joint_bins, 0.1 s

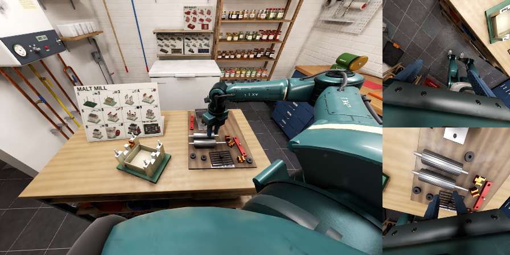R joints 94 71 -107 108 -93 77 34, 412 -359 120, -1 0 -100, 4 -100 0, 33. L joints 127 70 -91 127 121 -108 62, 298 271 368, 0 0 -100, 0 -100 0, 110. Torso joints 482. Base. Head -32 43. Camera 100 -44 555, 62 -39 -68, -53 -85 0

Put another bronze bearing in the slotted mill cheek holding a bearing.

124 139 127 125 126 125 106 76 128 128 128 128 128 128 128 255 128 128 128 128 128 128
